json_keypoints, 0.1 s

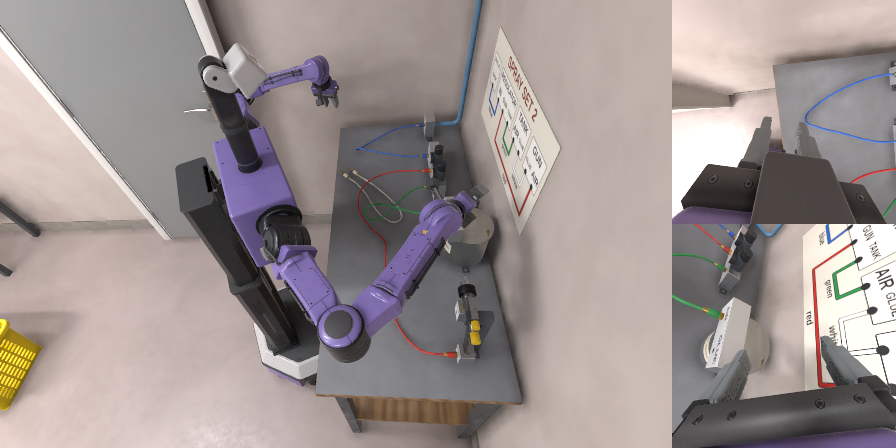R 570 -293 317, 74 42 -52, 60 -8 79, 94. L 433 464 248, 25 28 -93, 74 -67 0, 34. Base. Camera 86 -809 1080, 13 62 -77, 93 -35 -12
{"right": {"points": [481.6, -344.2, 379.5, 535.8, -289.2, 271.5, 604.8, -297.7, 361.9]}, "left": {"points": [403.4, 430.3, 359.3, 453.6, 445.9, 248.0, 413.3, 482.0, 248.1]}, "base": [0.0, 0.0, 0.000]}

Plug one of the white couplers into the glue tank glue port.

{"right": {"points": [488.3, -284.4, 400.1, 579.3, -235.9, 316.3, 596.0, -211.0, 426.4]}, "left": {"points": [403.4, 430.5, 359.2, 453.6, 446.0, 248.0, 413.3, 482.2, 248.0]}}
